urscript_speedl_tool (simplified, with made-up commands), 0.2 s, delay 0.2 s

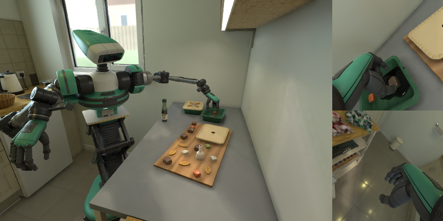R -424 363 462, 0 100 -1, -10 -1 -99, 40, tips 15 19 124, 21 74 125, 4 74 126, -12 75 122, -27 77 109. L 345 455 1166, 0 100 0, -87 0 49, 28, tips 15 -17 125, 15 -77 126, 6 -44 74, -10 -40 66, -21 -39 59. Base. Camera 540, 0 36 93, 100 0 0

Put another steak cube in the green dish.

right: speedl(in_tool([0.000, 0.000, 0.000, 0.00, 0.00, 0.00]), a=5)
right: rq_move(149)
right: set_thumb([0.000, 0.000, 0.000])
right: set_index([0.000, 0.000, 0.000])
right: set_middle([0.000, 0.000, 0.000])
right: set_ring([0.000, 0.000, 0.000])
right: set_little([0.000, 0.000, 0.000])
left: speedl(in_tool([0.208, -0.013, 0.002, -0.02, 0.02, 0.69]), a=5)
left: rq_move(177)
left: set_thumb([0.000, 0.000, 0.000])
left: set_index([0.000, 0.000, 0.000])
left: set_middle([0.000, 0.000, 0.000])
left: set_ring([0.000, 0.000, 0.000])
left: set_little([0.000, 0.000, 0.000])
set_base([0.000, 0.000, 0.00])
